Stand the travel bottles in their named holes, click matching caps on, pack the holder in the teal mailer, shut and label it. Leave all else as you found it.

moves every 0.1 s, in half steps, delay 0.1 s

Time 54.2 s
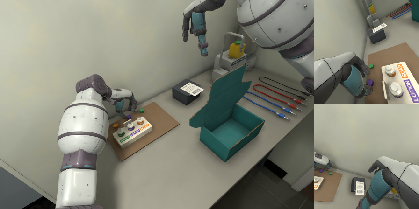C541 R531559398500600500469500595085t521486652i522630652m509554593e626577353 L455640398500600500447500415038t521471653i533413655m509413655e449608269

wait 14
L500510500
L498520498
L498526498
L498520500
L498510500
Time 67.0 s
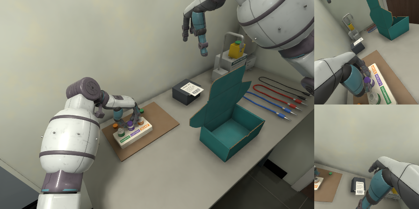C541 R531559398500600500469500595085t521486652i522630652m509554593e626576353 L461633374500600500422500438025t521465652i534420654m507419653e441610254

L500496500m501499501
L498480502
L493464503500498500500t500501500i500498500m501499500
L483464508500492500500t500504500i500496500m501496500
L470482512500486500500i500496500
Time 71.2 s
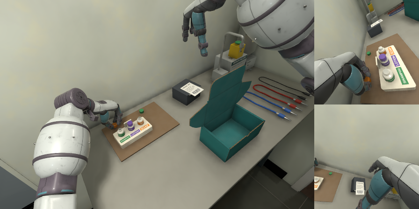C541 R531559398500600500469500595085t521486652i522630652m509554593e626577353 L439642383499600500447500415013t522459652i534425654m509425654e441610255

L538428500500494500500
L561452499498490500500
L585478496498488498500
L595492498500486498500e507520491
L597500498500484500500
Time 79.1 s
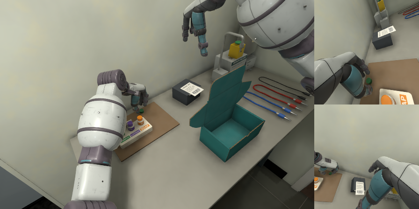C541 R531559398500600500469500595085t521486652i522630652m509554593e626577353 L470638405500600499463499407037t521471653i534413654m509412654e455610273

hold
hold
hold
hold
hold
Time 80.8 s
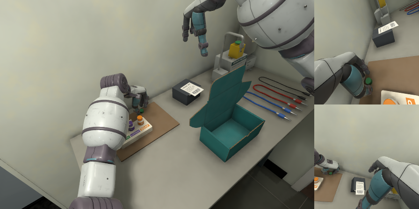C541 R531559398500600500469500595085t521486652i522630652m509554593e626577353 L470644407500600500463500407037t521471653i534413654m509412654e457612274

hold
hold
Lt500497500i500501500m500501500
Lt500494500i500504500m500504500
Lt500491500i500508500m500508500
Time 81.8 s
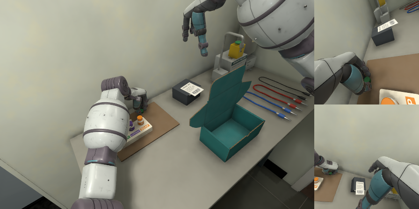C541 R531559398500600500469500595085t521486652i522630652m509554593e626577353 L470646407500600500463500407017t521460654i534423655m509423654e457612274

Lt502484495i499507498m500506497
Lt502483495i499508497m499508497
L500496500i499509497m499508497
L500478500t501485495i498509497
L500456500m500508497
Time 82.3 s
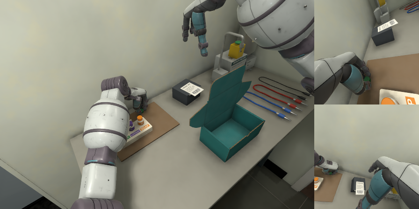C541 R531559398500600500469500595085t521486652i522630652m509554593e626577353 L470646407500600500463500407013t522458652i534424654m508423654e457612274

L498428498500498500500
L497414492500496500500
L491418478500490500500
L483440461500482500500
L476470442498472500500
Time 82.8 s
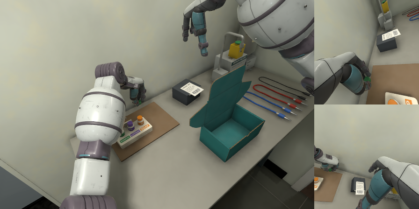C541 R531559398500600500469500595085t521486652i522630652m509554593e626577353 L469628405499600500468500405013t522458652i534424654m509424654e454608274

L472488431500468498500
L469498425500466498500
L467500424500464500500e464518426
L469500425498464500500
L469500425498464500500
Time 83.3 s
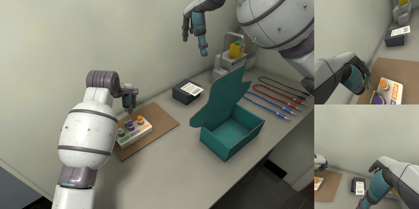C541 R531559398500600500469500595085t521486652i522630652m509554593e626577353 L461625387499600501496501400013t522458652i534424654m509424654e445613258

L471502425498464500500
L470502429498464500500
L473502435498470500500
L476502446498474500500
L485510463500484500500
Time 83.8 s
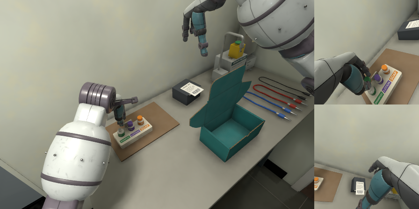C541 R531559398500600500469500595085t521486652i522630652m509554593e626577353 L453625370500600500525500403013t522458652i534424654m509424654e439616242

L491516480498490502500
L497516493498496502500
L500506500
hold
hold
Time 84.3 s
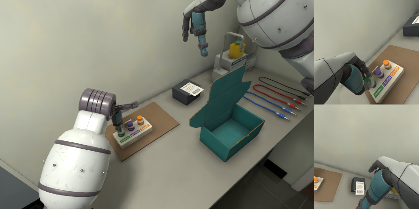C541 R531559398500600500469500595085t521486652i522630652m509554593e626577353 L451628366499600500532500405013t522458652i534424654m509424654e438617237

hold
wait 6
Lt500485496
hold
hold
hold
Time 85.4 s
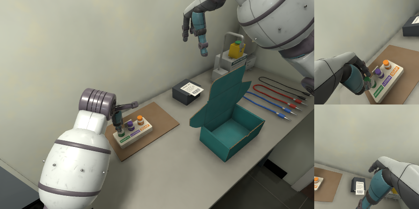C541 R531559398500600500469500595085t521486652i522630652m509554593e626577353 L452628366499600500532500405014t521458653i534424654m509424654e438617237

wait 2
Lt501486495i499508498
L500502500
L500508500t501487496i499507498m500507497
L500512500
L502514500t501486496i499508498m500508497
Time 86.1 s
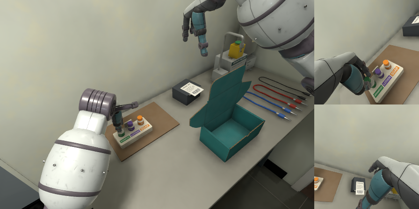C541 R531559398500600500469500595085t521486652i522630652m509554593e626576353 L452628366499600500532500405014t521458653i534424654m509424654e438618237

L502512500
L500512500
L500512500
Lt501487496i498506498m499507497
L500504500
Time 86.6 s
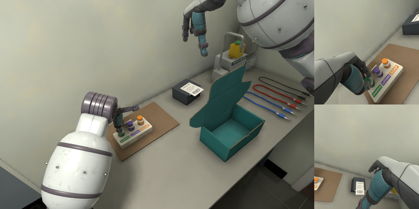C541 R531559398500600500469500595085t521486652i522630652m509554593e626576353 L452631366499600500532500405013t521458653i534425655m509424654e439619236

Lm499506498
Lm500506498
hold
hold
L500508500t502484495i499508497m500508497
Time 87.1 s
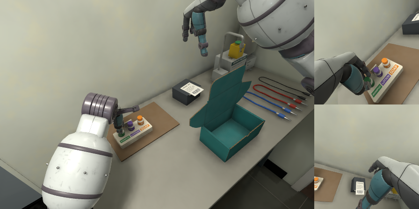C541 R531559398500600500469500595085t521486652i522630652m509554593e626576353 L452632366499600500532500405014t521458653i534425655m509424654e439619236

L500514500t503473490i498514495m499513494
L500520500t504469488i497515494m499515493
L500522500t504468487i497516494m499516493
L500528500
L500532500
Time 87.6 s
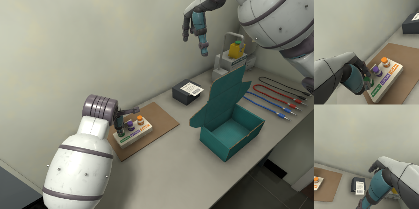C541 R531559397500600500469500595085t521486652i522630652m509554593e626576353 L452633366499600500532501405012t521457652i534426654m508424653e439619235

L500532500t505468487i497515495m500515494
hold
hold
hold
hold
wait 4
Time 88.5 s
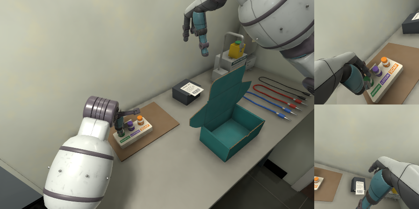C541 R531559397500600500469500595085t521486652i522630652m509554593e626577353 L452634366499600501532501405011t521457652i534426654m509424653e439620235

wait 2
L500510502
L500494500t503476491i497511496m499512496
L500492502t501492498i499504499m500504499
Lt500501500i500500499m500500499
Li500500499
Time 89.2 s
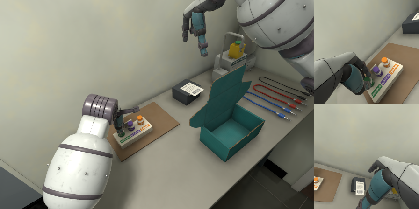C541 R531559398500600500469500595085t521486652i522630652m509554593e626577353 L452633366499600500532500405013t521458653i534425655m509423654e439619236

Lt500500499m500500499
Lt500500499i500499500m500499500
Lt500502500i500497500m500497500
Lt500507500i499493500m500493500
Lt500508501i499493501m501492501
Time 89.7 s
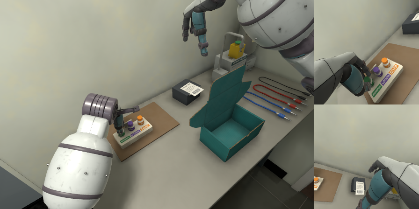C541 R531559398500600500469500595085t521486652i522630652m509554593e626576353 L452633366499600500532500405019t521461652i535422654m509420653e439619236

Lt500505501i499496501m500496501
L502500500t500503501i500498501m500499501
L505496505502494500500t500505500i500495500m500496500
L510488512504488501500t501508500i500492500m500493500
L519482521506480503500t501510500i500490500m500490500
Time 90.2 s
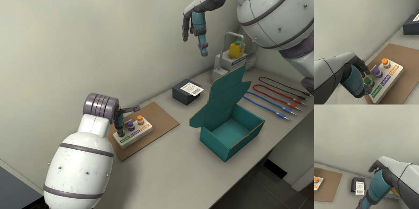C541 R531559398500600500469500595085t521486652i522630652m509554593e626576353 L452632367499600501534501406037t521470653i534413655m509412654e439619236

L525476526507474505500t500511500i500490500m500490500
L530476531507472505500t500511500i500490500m500489500
L528474530507472505500t500512500i500489500m500489500
L525480526507476505500t500511500i500489500m500489500
L519486519505480505500t500511500i500489500m500489500e517502533
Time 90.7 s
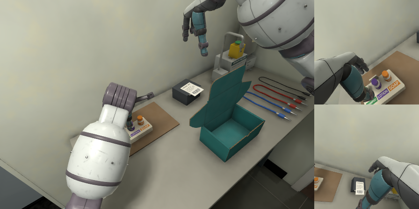C541 R531559398500600500469500595085t521486652i522630652m509554593e626576353 L458626373496600506554508416072t521488653i534396655m509395655e445622246

L512500512504488503500t500508500m500493500
L507510507502494502500m500497500
L502514502
hold
hold
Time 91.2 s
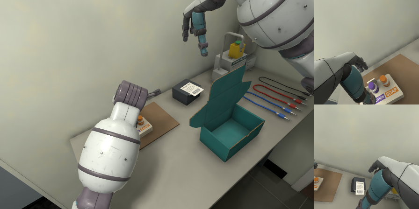C541 R531559398500600500469500595085t521486652i522630652m509554593e626577353 L460626376493599508560511421090t521497653i534387655m509387655e448623250

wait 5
Lt500501500i499498500m500503499
Lt500505500i496493500m498521493
Lt500511500i492488499m498543475
Lt500513499i492490499m499551450
Lt500510498i492492498m501533450
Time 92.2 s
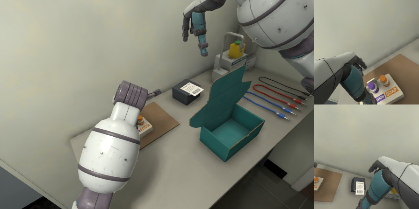C541 R531559398500600500469500595085t521486652i522630652m509554593e626577353 L461626376493599508560511421086t521506654i528377655m507423636e448623250

hold
Li498498499
Lm500501496
Lm500500498
hold
hold
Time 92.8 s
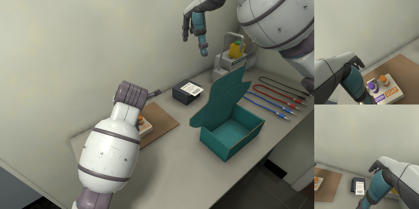C541 R531559398500600500469500595085t521486652i522630652m509554593e626577353 L461626376493599508560511421085t521514652i522371653m508445593e448623250

L498510498t501493502i500508502
L498518498500498500500t501489502i500512502
L498524498t500487501i499513501
L498522500t500488500i500511500
L498522500t500490500i500510500
L500522500t500490500i500510500
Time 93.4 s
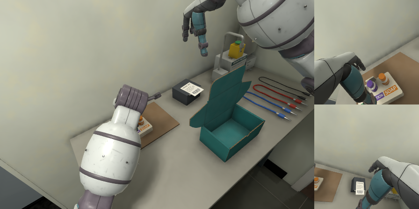C541 R531559398500600500469500595085t521486652i522630652m509554593e626577353 L460630376493599508561511421062t522499653i521387655m508445593e449624248

L502522500t500490500i500510500
L502522500t500489500i500505500
L500522500t500492500i500505500
L498522500t500497500i500504500
L498520498t500498500
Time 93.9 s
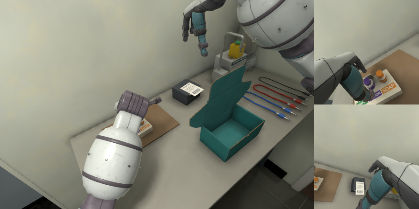C541 R531559398500600500469500595085t521486652i522630652m509554593e626577353 L460636376493599508561511421041t522483653i522399655m508445593e450626246

L500516500t500495499i500506499m500500499
L500510500t499500500i500501500m500500501
Lt500498500i500503500m500501500
Lt500502500i500498500m500500501
Lt500498500i500503500
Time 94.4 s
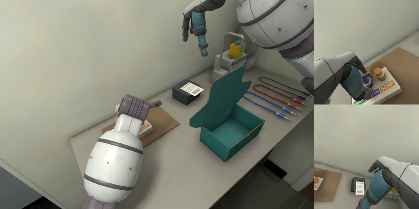C541 R531559398500600500469500595085t521486652i522630652m509554593e626577353 L460639375493599508561511421034t521480653i522405654m508446593e450628245

L500502500t500496500i500504500
hold
Lt500496500i500504500
Lt500496500i500504500
Lt500496500i501504500
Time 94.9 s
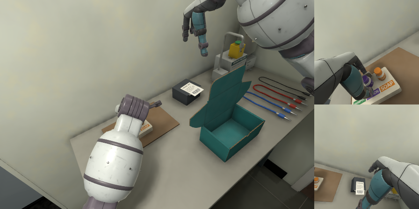C541 R531559398500600500469500595085t521486652i522630652m509554593e626577353 L460639375493599508561511421028t522476653i522409654m508446593e450628245

Lt500496500i501504500
Lt500496500i500504500
Lt499496500i499499500
Lt499500500i499500500
Lt501490498i502511498m500500498
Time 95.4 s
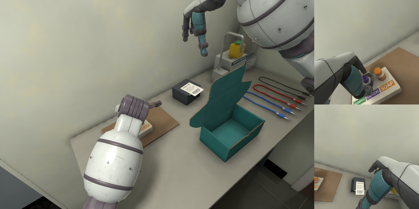C541 R531559398500600500469500595085t521486652i522630652m509554593e626577353 L460639375493599508561511421023t521472653i522411655m508446593e450628245

Lt502479495i503522495m500501496
Lt503472492i505528492
Li504527492m500500496
Lt503473492i504528491m500500496
Lm500500496
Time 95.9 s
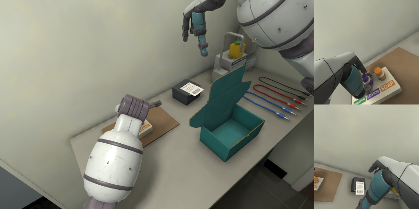C541 R531559398500600500469500595085t521486652i522630652m509554593e626577353 L460639375493599508561510421018t521469652i523414654m508446588e450628245

Lm500500496
L500500500500500500500m500500496
Lm500500496
Lm500500496
Lm500499497
